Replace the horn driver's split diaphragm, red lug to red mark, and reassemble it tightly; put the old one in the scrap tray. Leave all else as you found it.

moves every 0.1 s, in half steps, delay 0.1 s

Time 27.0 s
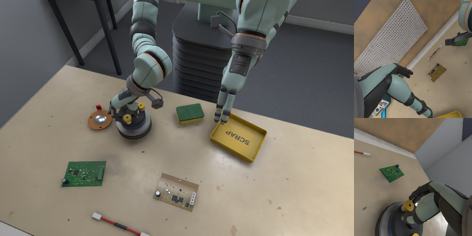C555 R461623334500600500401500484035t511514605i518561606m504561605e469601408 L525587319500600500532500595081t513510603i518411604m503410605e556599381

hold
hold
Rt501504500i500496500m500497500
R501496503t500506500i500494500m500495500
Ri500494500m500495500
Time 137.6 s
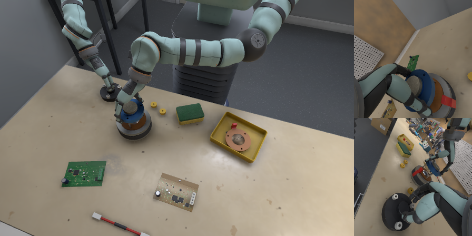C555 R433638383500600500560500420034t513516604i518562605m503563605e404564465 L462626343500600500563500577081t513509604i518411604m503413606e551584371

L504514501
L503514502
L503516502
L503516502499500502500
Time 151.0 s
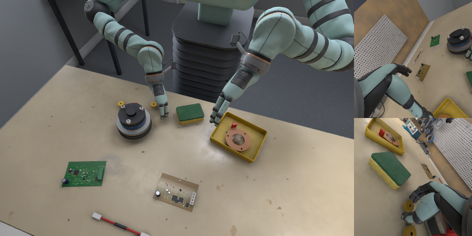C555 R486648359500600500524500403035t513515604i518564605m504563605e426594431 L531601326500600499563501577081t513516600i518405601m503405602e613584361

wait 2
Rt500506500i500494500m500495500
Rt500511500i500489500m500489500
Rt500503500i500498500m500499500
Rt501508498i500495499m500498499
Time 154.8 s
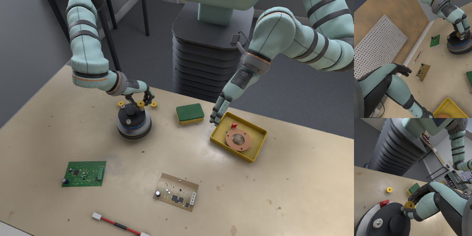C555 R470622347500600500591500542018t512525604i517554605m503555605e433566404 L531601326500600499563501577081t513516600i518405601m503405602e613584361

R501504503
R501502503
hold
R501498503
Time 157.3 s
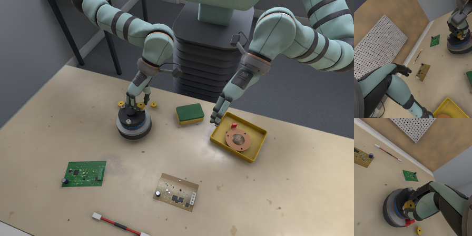C555 R470623346501600499418500443017t513525604i518554605m504555605e430571408 L531601326500600499563501577081t513516600i518405601m503405602e613584361

R499498502501520503500
hold
R498498503
Rt502516495i500490497m500494498
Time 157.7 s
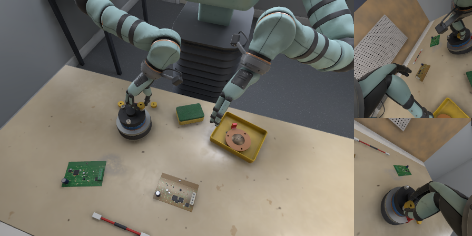C555 R470623346500600499409500458017t513525604i518554605m504555605e435569403 L531601326500600499563501577081t513516600i518405601m503405602e613584361

R498498503500496500500t500506499i500496499m500498499
R498498503500490500500t500499500i500501500m500501500
R501498503500474500500t500499500i499502500m500502500
R501498503501454498500t500499500i499502500m500502500
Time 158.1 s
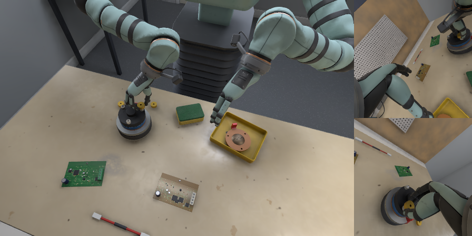C555 R470623346500600500412500452020t513523605i518555606m503556605e434570404 L531601326500600499563501577081t513516600i518405601m503405602e613584361

R499500504501426498500t500498500i500502500m500503500
R499498504500402500500t499495500i500505500m500505500
R499496504498392499500t499495500m500504500e440482561
R501496503498390499500t500497500i500503500m500502500
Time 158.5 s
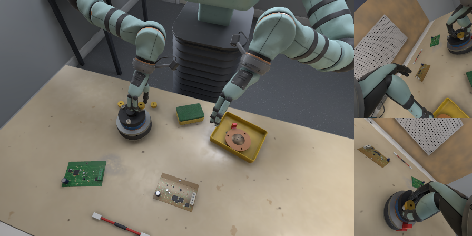C555 R470624346500600501455501411027t513520605i518559606m503560605e425571413 L531601326500600499563501577081t513516600i518405601m503405602e613584361

R501496503500388500500
R501496503501388498500
R501496503499394497500
R497496501499400497500
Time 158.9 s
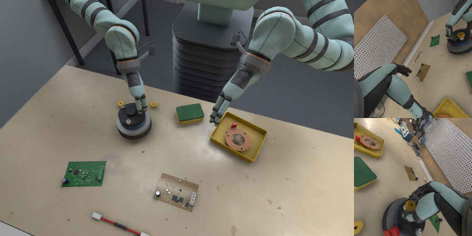C555 R470624347499600502536502407030t513518605i518561606m503561605e416564423 L531601326500600499563501577081t513516600i518405601m503405602e613584361

R498494499499398497500
R501494498499394497500
R503494499499390497500
R502494501499388497500
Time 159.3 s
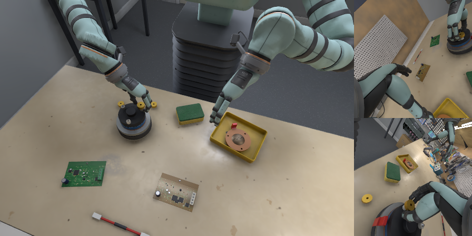C555 R470624346499600501591501459030t513518605i518561606m503561605e418564420 L531601326500600499563501577081t513516600i518405601m503405602e613584361

R503496502500388500500
R503496502500392500500
R501496503500428500500
R501496503499472502500
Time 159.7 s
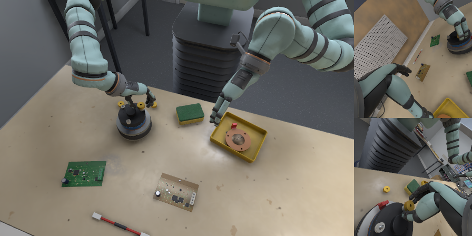C555 R470623346501600500593499537030t513518605i518561606m503561605e431567406 L531601326500600499563501577081t513516600i518405601m503405602e613584361

R499496504501494503500
R499496504
hold
hold
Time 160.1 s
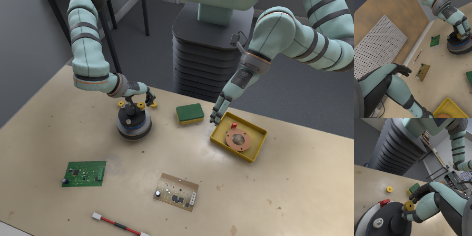C555 R470623347500600500590499543030t513518605i518561606m503561605e434567403 L531601326500600499563501577081t513516600i518405601m503405602e613584361

R509498511
R518498524
R516496526
R517496521
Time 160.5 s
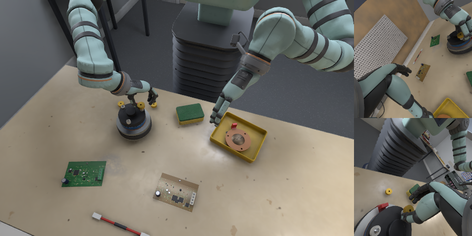C555 R472623349500600500591500542036t512513605i518561606m503561605e432567405 L531601326500600499563501577081t513516600i518405601m503405602e613584361

R522496515t500507499
R523496509t499510499
R525498502t497511498
R524498497t495511498
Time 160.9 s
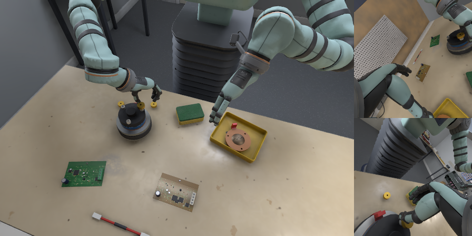C555 R475623352500600500591500542034t518514605i518561606m503561605e431568406 L530601326500600499563501577081t513516600i518405601m503405602e613584361

R520496489t492509498
R511496483t491505499
R502498482t494500500
R496498485t498496501
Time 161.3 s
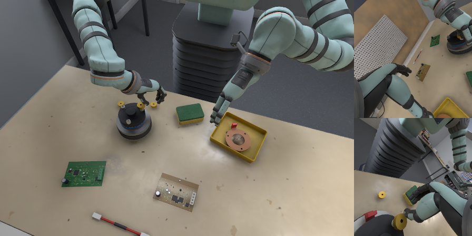C555 R479623349500600501591500542024t511524603i518561606m503561605e434568404 L531601326500600499563501577081t513516600i518405601m503405602e613584361

R489496488t501495501
R484496492t503493502
R478498497t503491502
R474498502t504490502
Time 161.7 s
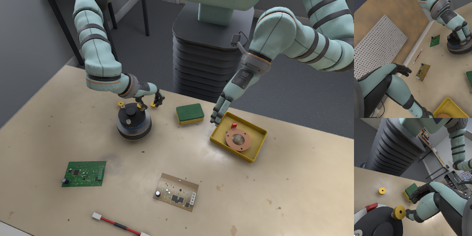C555 R477623346500600500590500543024t509524603i518561606m503561605e436568402 L531601326499600499563501577081t513516600i518405601m503405602e613584361

R477500509t506490502e492494504
R482500516t509492501
R488496521t510496501
R496496524t509500500
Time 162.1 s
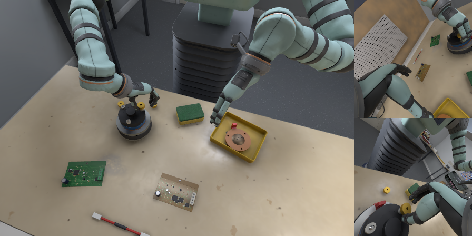C555 R472623347500600500590500543036t511512605i518561606m503561605e434567403 L531601326500600499563501577081t513516600i518405601m503405602e613584361

R505496521t505503500
R512498518t499505500
R517498514t496505500
R519496508t495505499
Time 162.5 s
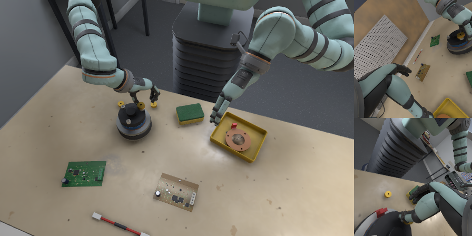C555 R474623351500600500591500542034t518514605i518561606m503561605e431567406 L531601326500600499563501577081t513516600i518405601m503405602e613584361

R521496502t494505499
R519496496t493505499
R518496491t491507499
R514496483t489506499
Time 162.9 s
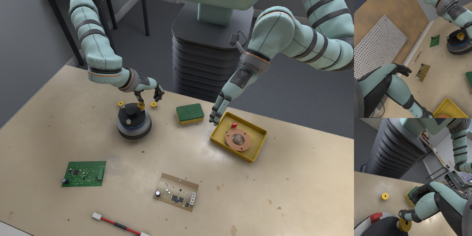C555 R477623352500600500591500542031t519518605i518561606m503561605e431567405 L530601327500600499563501577081t513516600i518405601m503405602e613584361

R506498480t489502499
R496498481t491497499
R488498485t495496500
R484496492t499495500
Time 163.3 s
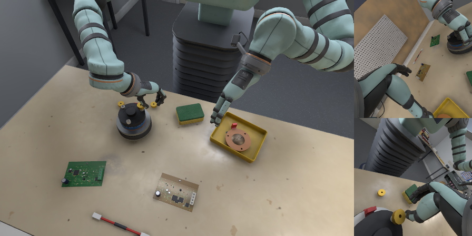C555 R478623347500600501591500542026t508522603i518561606m503561605e435567402 L531602326500600499563501577081t513516600i518405601m503405602e613584361

R479496498t503496501
R481496504t505496501
R482498509t507495502
R484498513t509496502
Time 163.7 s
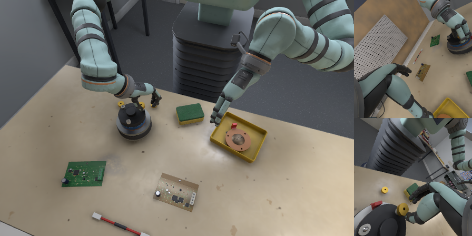C555 R474623346500600500590500543029t505519604i518561606m503561605e435567402 L531601326500600499563501577081t513516600i518405601m503405602e613584361

R489498519t511498501
R496498524t510502500
R505498525t509504500
R513496521t505507499
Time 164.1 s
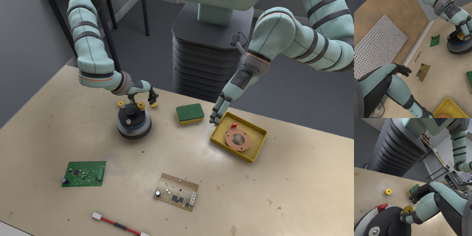C555 R472623349500600500591500543036t515513605i518561606m503561605e432567405 L530601326500600499563501577081t513516600i518405601m503405602e613584361

R518496512t502506499
R519498508t499505499
R519498503t497504500
R518498498t495503500
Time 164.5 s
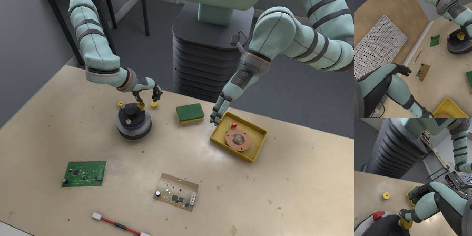C555 R476623352500600500591500542030t519519604i518561606m503561605e431568406 L531601326500600499563501577081t513516600i518405601m503405602e613584361

R516498491t494501500
R510498485t493500500
R501498484t493498500
R494498484t493495501
